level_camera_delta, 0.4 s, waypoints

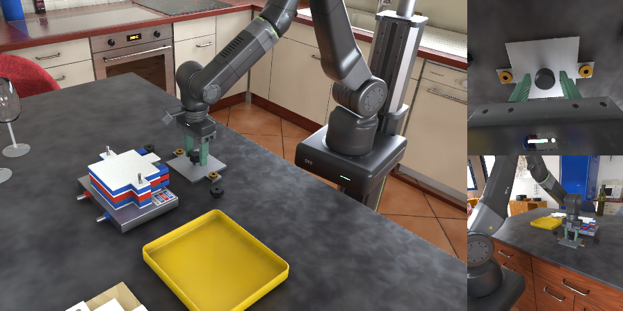R -81 597 939, 1 100 0, -67 0 74, 51. Base. Camera 628, 2 53 85, 100 -4 0

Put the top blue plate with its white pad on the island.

R497423493500507500495 B500500500
